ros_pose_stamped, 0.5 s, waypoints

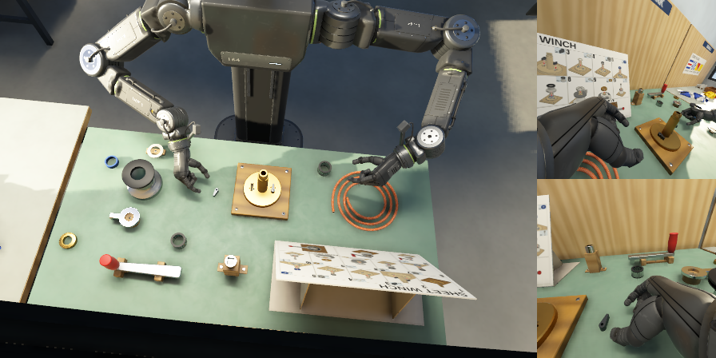R 422 -129 822, 24 66 -71, 94 -34 0, 25, tips 12 14 104, 12 65 106, 5 37 63, -8 34 55, -18 33 50. L 397 292 950, -21 -79 -57, -97 26 -1, 25, tips 13 -13 105, 13 -65 106, 6 -37 62, -8 -34 55, -18 -33 50. Camera 840 64 1819, -41 0 -91, -9 100 4
right_pose: {position: {x: 0.4219, y: -0.1292, z: 0.8224}, orientation: {x: -0.757, y: -0.530, z: -0.311, w: 0.221}}
right_gripper: {position: 0.0247}
right_thumb: {thumb_x: 0.0123, thumb_y: 0.0136, thumb_z: 0.1043}
right_index: {index_x: 0.0122, index_y: 0.0654, index_z: 0.1056}
right_middle: {middle_x: 0.0054, middle_y: 0.0366, middle_z: 0.0626}
right_ring: {ring_x: -0.0084, ring_y: 0.0336, ring_z: 0.0552}
right_little: {little_x: -0.0182, little_y: 0.0329, little_z: 0.0499}
left_pose: {position: {x: 0.3974, y: 0.2919, z: 0.9499}, orientation: {x: 0.539, y: -0.703, z: 0.285, w: 0.366}}
left_gripper: {position: 0.0254}
left_thumb: {thumb_x: 0.0128, thumb_y: -0.0132, thumb_z: 0.1046}
left_index: {index_x: 0.0127, index_y: -0.0655, index_z: 0.1055}
left_middle: {middle_x: 0.0055, middle_y: -0.0368, middle_z: 0.0620}
left_ring: {ring_x: -0.0080, ring_y: -0.0335, ring_z: 0.0554}
left_little: {little_x: -0.0182, little_y: -0.0327, little_z: 0.0501}

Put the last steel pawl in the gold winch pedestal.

right_pose: {position: {x: 0.4333, y: -0.0954, z: 0.7905}, orientation: {x: -0.749, y: -0.541, z: -0.313, w: 0.221}}
right_gripper: {position: 0.0246}
right_thumb: {thumb_x: 0.0122, thumb_y: 0.0138, thumb_z: 0.1046}
right_index: {index_x: 0.0121, index_y: 0.0655, index_z: 0.1057}
right_middle: {middle_x: 0.0054, middle_y: 0.0367, middle_z: 0.0624}
right_little: {little_x: -0.0180, little_y: 0.0329, little_z: 0.0501}
left_pose: {position: {x: 0.3979, y: 0.2919, z: 0.9498}, orientation: {x: 0.543, y: -0.703, z: 0.281, w: 0.362}}
left_gripper: {position: 0.0264}
left_thumb: {thumb_x: 0.0129, thumb_y: -0.0125, thumb_z: 0.1045}
left_index: {index_x: 0.0128, index_y: -0.0656, index_z: 0.1055}
left_middle: {middle_x: 0.0055, middle_y: -0.0368, middle_z: 0.0615}
left_little: {little_x: -0.0181, little_y: -0.0327, little_z: 0.0502}
